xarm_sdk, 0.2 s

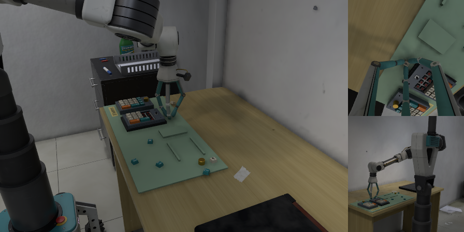R 560 -51 19, 1 0 -100, -100 -5 -1, 14, tips 0 -11 199, 13 7 199, -13 7 199. Base. Camera 222 -960 528, 32 82 -47, 93 -37 -2
arm.set_servo_cartesian([560.5, -50.6, 19.3, -179.6, -0.1, -87.2])
arm.set_gripper_position(66)
arm.move_thumb(0.0, -11.1, 199.2)
arm.move_index(12.6, 6.6, 199.4)
arm.move_middle(-12.6, 6.9, 199.4)
base.move(0.0, 0.0, 0.0)

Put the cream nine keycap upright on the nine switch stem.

arm.set_servo_cartesian([560.6, -50.8, 21.1, -179.6, -0.1, -87.2])
arm.set_gripper_position(0)
arm.move_thumb(0.0, -7.6, 198.0)
arm.move_index(7.9, 4.0, 197.8)
arm.move_middle(-7.8, 4.2, 197.8)
base.move(0.0, 0.2, 0.0)
